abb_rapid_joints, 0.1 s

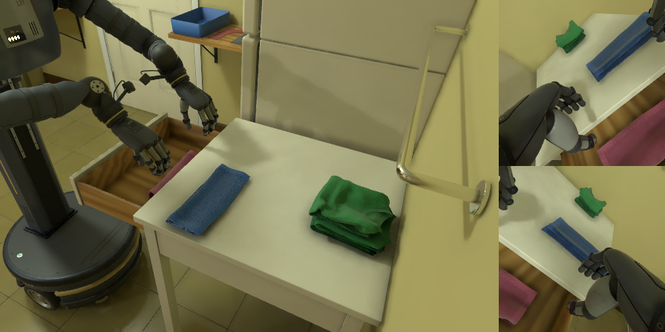R joints 72 37 -91 106 30 -71 80, 576 -107 868, 10 0 -99, 99 1 10, 53, tips 15 13 124, 21 81 125, 4 81 125, -12 81 121, -27 83 110. L joints 43 28 -51 101 24 -74 41, 596 100 867, 8 -2 -100, -98 20 -9, 52, tips 15 -13 124, 21 -80 125, 4 -81 125, -12 -81 122, -28 -83 110. Torso joints 684. Base. Camera 1050 -683 1422, -27 74 -61, 93 36 4
T_ROB_R: MoveAbsJ [71.7,36.6,-91.0,105.9,30.1,-71.1,80.0], vmax, fine, tool0;
T_ROB_R: g_MoveTo 52.8;
T_ROB_R: Set_thumb [15.5,12.8,124.2];
T_ROB_R: Set_index [21.0,80.6,125.3];
T_ROB_R: Set_middle [4.2,80.6,125.2];
T_ROB_R: Set_ring [-12.3,81.2,121.4];
T_ROB_R: Set_little [-27.2,83.2,109.6];
T_ROB_L: MoveAbsJ [43.4,28.1,-50.8,100.5,24.3,-74.0,40.8], vmax, fine, tool0;
T_ROB_L: g_MoveTo 52.5;
T_ROB_L: Set_thumb [15.3,-13.1,124.2];
T_ROB_L: Set_index [21.3,-80.4,125.3];
T_ROB_L: Set_middle [4.0,-80.8,125.5];
T_ROB_L: Set_ring [-12.4,-81.1,121.7];
T_ROB_L: Set_little [-27.5,-82.7,109.6];
Set_torso [684.2];
Set_base [0.0,0.0,0.0];

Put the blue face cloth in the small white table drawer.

T_ROB_R: MoveAbsJ [72.8,37.7,-90.0,101.7,32.7,-67.3,76.0], vmax, fine, tool0;
T_ROB_R: Set_thumb [15.2,12.8,124.2];
T_ROB_R: Set_index [21.0,80.3,125.3];
T_ROB_R: Set_middle [4.3,80.4,125.0];
T_ROB_R: Set_ring [-12.4,81.0,121.4];
T_ROB_R: Set_little [-27.3,83.2,109.6];
T_ROB_L: MoveAbsJ [46.5,23.8,-51.2,94.0,24.4,-72.4,39.0], vmax, fine, tool0;
T_ROB_L: g_MoveTo 52.7;
T_ROB_L: Set_thumb [15.4,-12.9,124.2];
T_ROB_L: Set_index [21.3,-80.5,125.3];
T_ROB_L: Set_middle [4.0,-80.2,125.4];
T_ROB_L: Set_ring [-12.5,-80.9,121.7];
Set_base [0.1,0.0,0.0];
